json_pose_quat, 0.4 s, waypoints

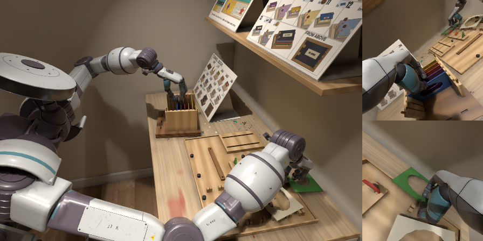R 997 -134 18, -11 1 -99, 98 15 -11, 7, tips 24 37 133, 27 74 136, 9 54 81. L 626 386 176, 10 -4 -99, -97 22 -11, 9, tips 21 -43 153, 30 -72 154, 6 -73 154. Base. Camera 501 -715 746, 11 83 -54, 99 -16 -5
{"right": {"position": [0.997, -0.134, 0.018], "rotation": [0.046, -0.653, -0.755, 0.033], "gripper": 0.007, "thumb": [0.024, 0.037, 0.133], "index": [0.027, 0.074, 0.136], "middle": [0.009, 0.054, 0.081]}, "left": {"position": [0.626, 0.386, 0.176], "rotation": [0.027, -0.624, 0.779, -0.047], "gripper": 0.009, "thumb": [0.021, -0.043, 0.153], "index": [0.030, -0.072, 0.154], "middle": [0.006, -0.073, 0.154]}, "base": [0.000, 0.000, 0.000]}

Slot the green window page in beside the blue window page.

{"right": {"position": [0.998, -0.133, 0.056], "gripper": 0.000, "thumb": [0.024, 0.043, 0.131], "index": [0.028, 0.069, 0.133], "middle": [0.009, 0.055, 0.080]}, "left": {"position": [0.638, 0.360, 0.249], "rotation": [-0.011, -0.605, 0.791, -0.092], "gripper": 0.030, "thumb": [0.021, -0.033, 0.153], "index": [0.030, -0.083, 0.154], "middle": [0.006, -0.083, 0.154]}}
